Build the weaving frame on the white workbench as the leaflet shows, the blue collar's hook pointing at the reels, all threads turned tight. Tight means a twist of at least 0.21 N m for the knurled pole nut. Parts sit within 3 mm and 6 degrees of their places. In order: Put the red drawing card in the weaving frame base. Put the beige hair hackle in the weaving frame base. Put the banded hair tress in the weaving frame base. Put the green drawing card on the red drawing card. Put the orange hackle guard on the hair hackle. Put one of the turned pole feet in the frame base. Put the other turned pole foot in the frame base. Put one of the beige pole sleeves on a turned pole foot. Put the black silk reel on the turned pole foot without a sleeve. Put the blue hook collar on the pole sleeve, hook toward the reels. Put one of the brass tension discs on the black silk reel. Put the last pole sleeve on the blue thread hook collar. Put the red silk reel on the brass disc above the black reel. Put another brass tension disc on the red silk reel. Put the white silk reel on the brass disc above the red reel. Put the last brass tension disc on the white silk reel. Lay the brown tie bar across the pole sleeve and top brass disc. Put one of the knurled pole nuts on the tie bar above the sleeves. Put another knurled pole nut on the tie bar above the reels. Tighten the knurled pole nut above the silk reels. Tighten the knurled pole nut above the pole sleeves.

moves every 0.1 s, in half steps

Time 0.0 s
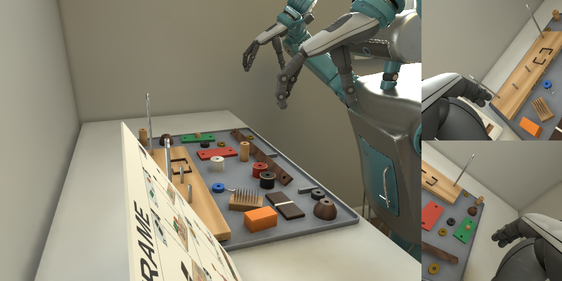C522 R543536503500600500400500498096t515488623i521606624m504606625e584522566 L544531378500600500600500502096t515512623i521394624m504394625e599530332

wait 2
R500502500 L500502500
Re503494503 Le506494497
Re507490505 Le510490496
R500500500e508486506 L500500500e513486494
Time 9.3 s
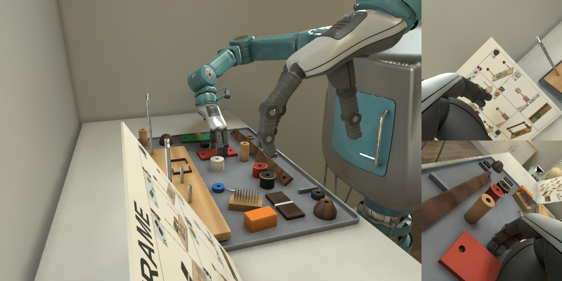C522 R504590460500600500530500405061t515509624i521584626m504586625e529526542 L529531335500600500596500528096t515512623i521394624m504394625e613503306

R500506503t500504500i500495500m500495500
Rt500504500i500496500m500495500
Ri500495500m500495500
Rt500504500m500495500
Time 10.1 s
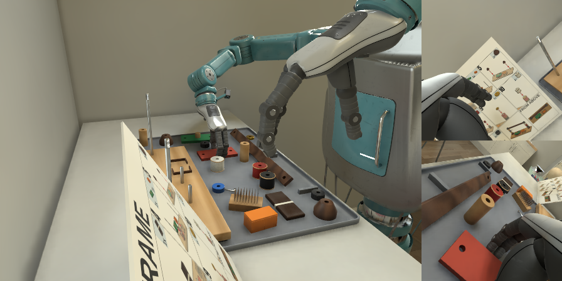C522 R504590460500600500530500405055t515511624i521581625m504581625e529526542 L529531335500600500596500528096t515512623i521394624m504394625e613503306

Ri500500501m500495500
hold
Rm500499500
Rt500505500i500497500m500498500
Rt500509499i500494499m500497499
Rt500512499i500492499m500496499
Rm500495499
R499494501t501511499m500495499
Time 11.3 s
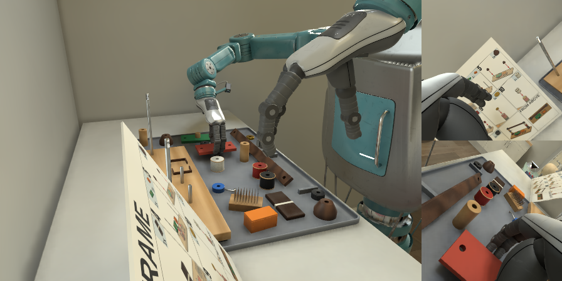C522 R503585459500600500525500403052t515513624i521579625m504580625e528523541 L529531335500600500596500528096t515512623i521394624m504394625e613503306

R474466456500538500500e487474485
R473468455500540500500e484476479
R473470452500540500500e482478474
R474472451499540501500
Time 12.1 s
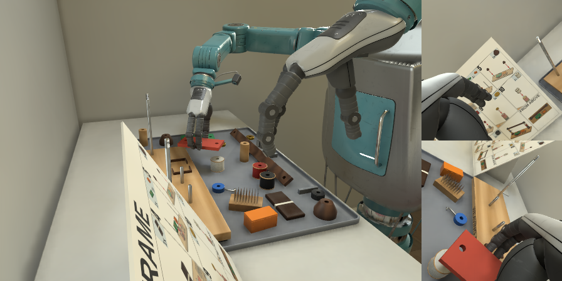C522 R492573438500600501467501406052t515513624i521579625m504580625e520514528 L529531335500600500596500528096t515512623i521394624m504394625e613503306

R483482445499542501500
R485484444499540501500
R486486443499540501500e480482440
R487490441500540500500
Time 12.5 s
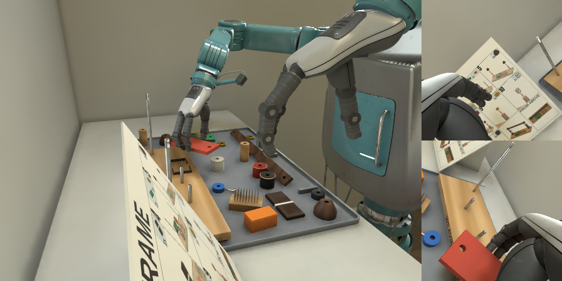C522 R489570426500600500441500419052t515513624i521579625m504580625e516511517 L529531335500600500596500528096t515512623i521394624m504394625e613503306

R489492440500540500500
R490494439500540500500
R493496439500540500500
R495496437499540501500
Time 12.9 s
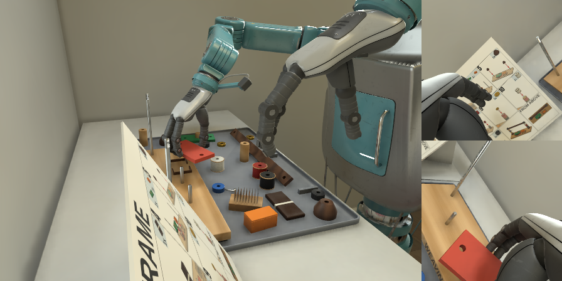C522 R487568413500600501421501439052t515513624i521579625m504580625e513510501 L529531335500600500596500528096t515512623i521394624m504394625e613503306

R495496437499540501500
R495498440500540500500e505494412
R493502444500538500500e510494416
R495510456500530500500
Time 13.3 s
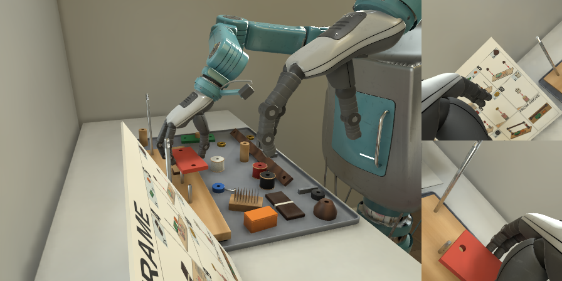C522 R486568401500600501407501464052t515513624i521579625m504580625e514509483 L529531335500600500596500528096t515512623i521394624m504394625e613503306

R499524472499518501500
R499526487
R499516496
R499502499500500500500
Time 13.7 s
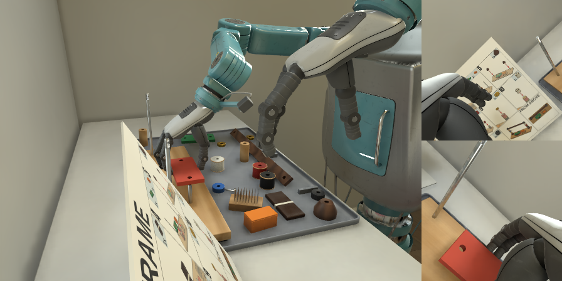C522 R485572397500600500404500471052t515513624i521579625m504580625e515511477 L529531335500600500596500528096t515512623i521394624m504394625e613503306

hold
hold
R500500500
R500504500
R500510503
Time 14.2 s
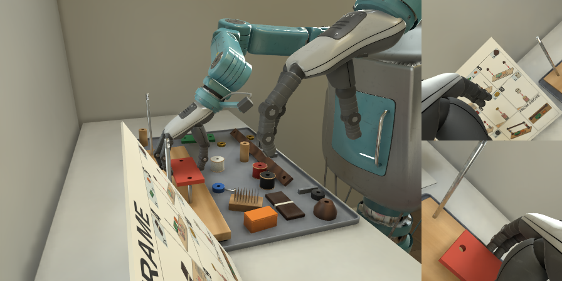C522 R485572397500600500404500471052t515513624i521579625m504580625e515512477 L529531335500600500596500528096t515512623i521394624m504394625e613503306

R500512503501500499500
R500512503
R500512500
R500512500
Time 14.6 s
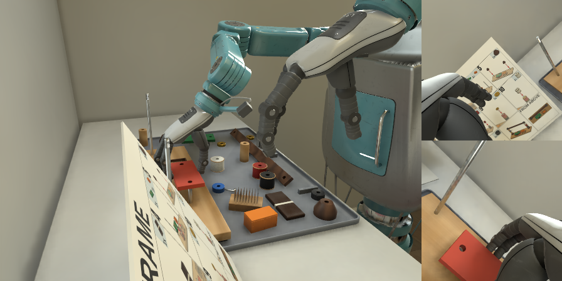C522 R485575397501600501404501471052t515513624i521579625m504580625e515513477 L529531335500600500596500528096t515512623i521394624m504394625e613503306

hold
hold
hold
R500510500
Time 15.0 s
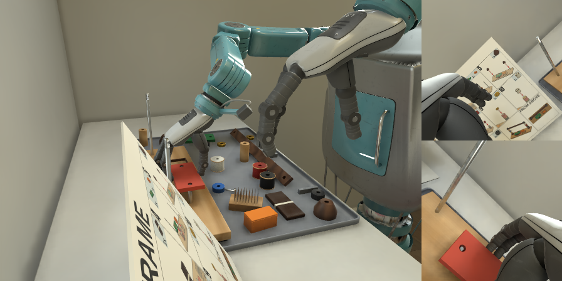C522 R485576397501600501404501471052t515513624i521579625m504580625e515514477 L529531335500600500596500528096t515512623i521394624m504394625e613503306

R500522500
R500534500
R500538500
R501532499
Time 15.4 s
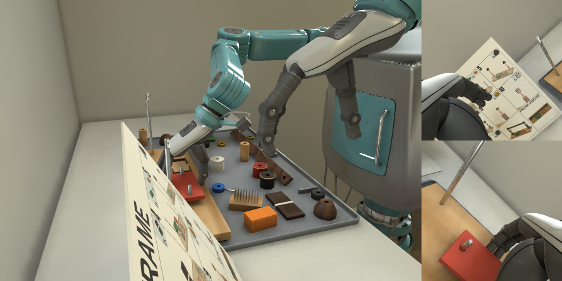C522 R485583397501600501404501471052t515513624i521579625m504580625e515517476 L529531335500600500596500528096t515512623i521394624m504394625e613503306

R501522499
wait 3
Rt500506500i500497500m500498500
Rt500499500i500499500m500499500
Ri500501500m500501500
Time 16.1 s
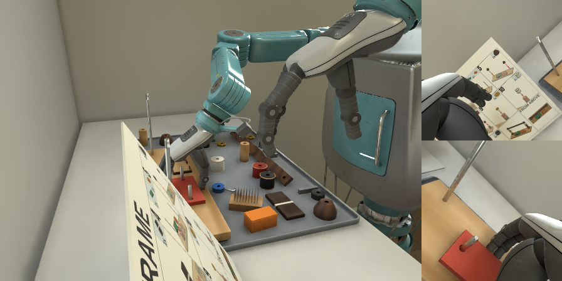C522 R485584397501600501404501471053t515512624i521579625m504580625e515519476 L529531335500600500596500528096t515512623i521394624m504394625e613503306

Rt500499500i500502500m500502500
R500502500t500498500i500503500m500503500
Rt500497500i500503500m500503500
Rt500496500i500506500m500505500
Rt500498500i500506500m500506500
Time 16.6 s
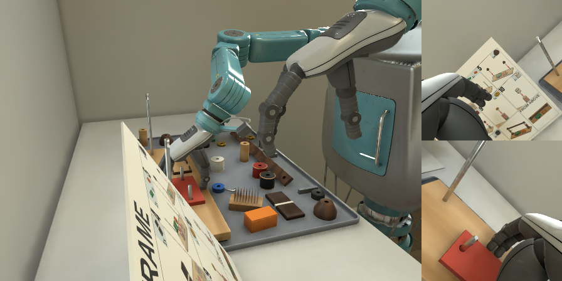C522 R485584397500600501404501471061t515508624i521584625m504584625e515519476 L529531335500600500596500528096t515512623i521394624m504394625e613503306

Ri500506500m500506500
hold
R500490500
R500472500m499502501e500478500
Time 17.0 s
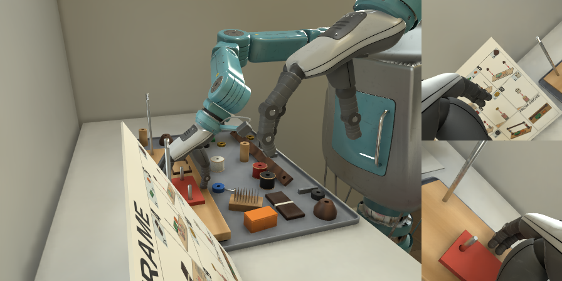C522 R485584397501600501404501471066t515508624i521589625m504588625e515519476 L529531335500600500596500528096t515512623i521394624m504394625e613503306

R504458496500494500500i499498501m500499501e500468503
R513452488500484500500i500498500m500498500
R524458481500474500500m500497500
R530468476500466500500i500499500
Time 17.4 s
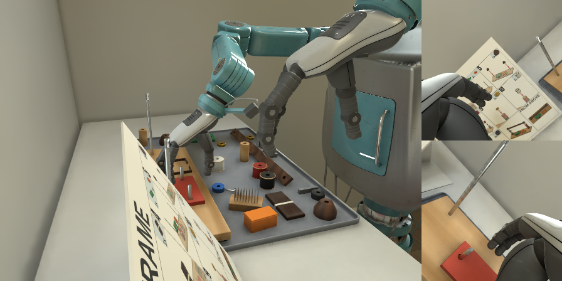C522 R489574395500600501409501459064t515507624i521587625m504587625e515513477 L529531335500600500596500528096t515512623i521394624m504394625e613503306

R534478478500462500500
R535482479500462500500
R536486483500462500500
R539492486499460499500
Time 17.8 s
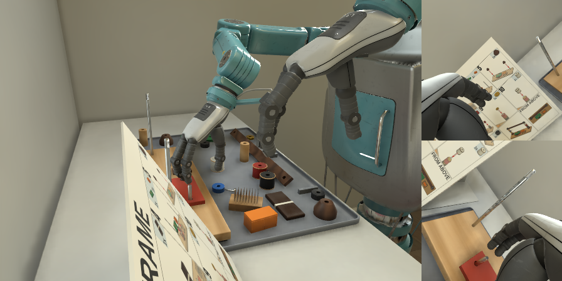C522 R496571391500600501424501436064t515507624i521587626m504586625e514512479 L529531335500600500596500528096t515512623i521394624m504394625e613503306

R540498491499460499500e496498517
R541502495500462500500e498496515
R544506498500462500500e498500515
R547510501499462499500e496506517
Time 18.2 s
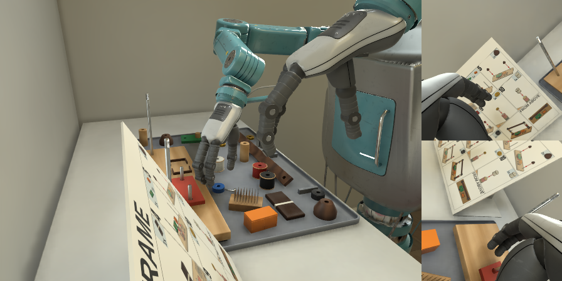C522 R505571390499600501445500417064t515507624i521587626m504586625e514511482 L529531335500600500596500528096t515512623i521394624m504394625e613503306

R545516505499462499500
R545518505500462500500
R546520507500462500500
R542520508499462499500
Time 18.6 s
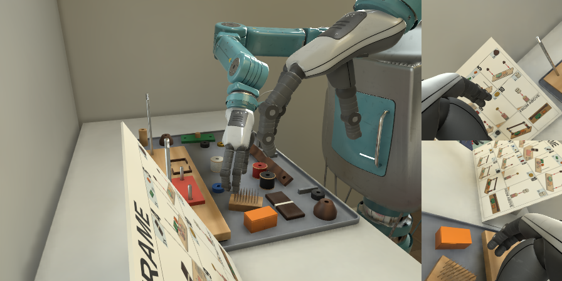C522 R513575391499600500466500406064t515507624i521587626m504586625e513514485 L529531335500600500596500528096t515512623i521394624m504394625e613503306

R532524506500470497500
R521530503501484499500
R511526501500494500500
R504514502500498500500
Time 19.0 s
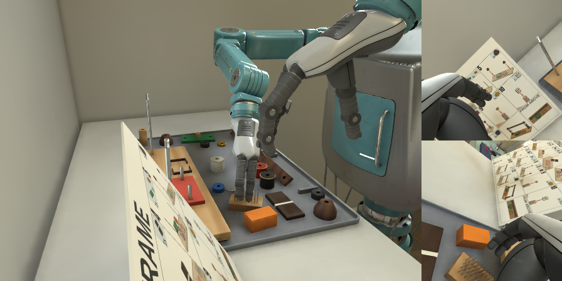C522 R518580391500600500480500402064t515507624i521587626m504586625e513517486 L529531335500600500596500528096t515512623i521394624m504394625e613503306

hold
R500500500
hold
Rt500502500i500498500m500497500
Rt500505500i500496500m500495500
Ri500496500m500495500
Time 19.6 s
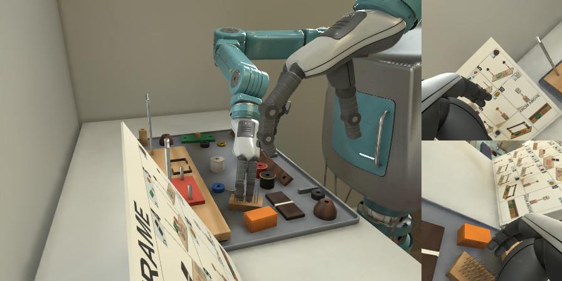C522 R519580392500600500480500402061t515509624i521585626m504584625e513518486 L529531335500600500596500528096t515512623i521394624m504394625e613503306

Rt500505500i500495500m500496500
Rt500502500i500499500m500499500
Rt500506500i500496500m500498500
R500502500t499500500i500499500m500499500
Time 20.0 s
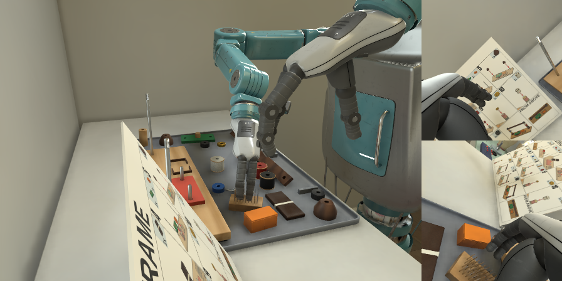C522 R519580392500600500480500402051t515515624i521580626m504580626e513518486 L529531335500600500596500528096t515512623i521394624m504394625e613503306

R500518500t500504500i500496500m500498500
R499536501t500499500i500500499m500500499
R499542501t500499500i500500499m500501500e502520496
R499538501i500501500m500501500e502516496
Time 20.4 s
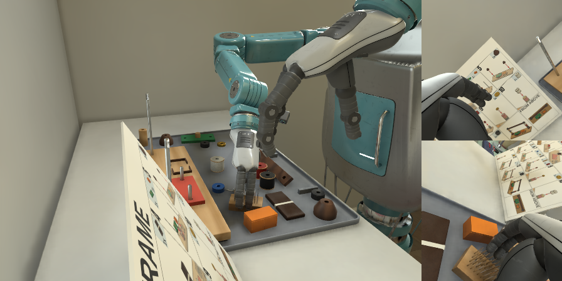C522 R518587392500600500480500402050t515515624i521579625m504580625e513521486 L529531335500600500596500528096t515512623i521394624m504394625e613503306

R500522500
hold
R500502500
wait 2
Rt500505500i500495500m500495500
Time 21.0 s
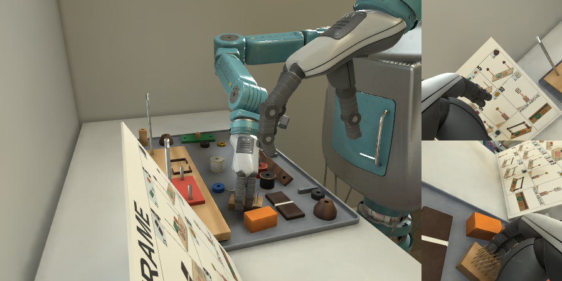C522 R518589392500600500480500402051t515514624i521579625m504580625e513522485 L529531335500600500596500528096t515512623i521394624m504394625e613503306

hold
Rt500505500i500495500m500495500
Rt500504500i500495500m500495500
Rt500504500i500495500m500495500
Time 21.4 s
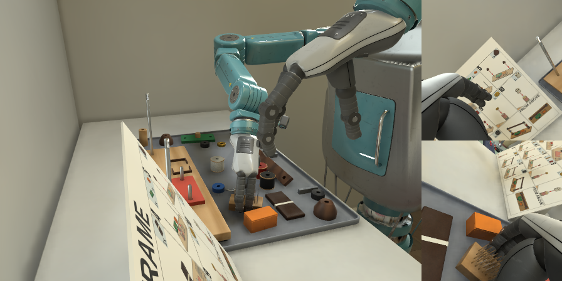C522 R518589392500600500480500402039t515519625i521573625m504573625e513522485 L529531335500600500596500528096t515512623i521394624m504394625e613503306

Rt500504500i500495500m500495500
Rt500501500i500499500m500499500
Rt500506499i500497499m500499499
Rt501511498i500494499m500498499
Rt501514497i500492498m500496499
R499490501m500496499
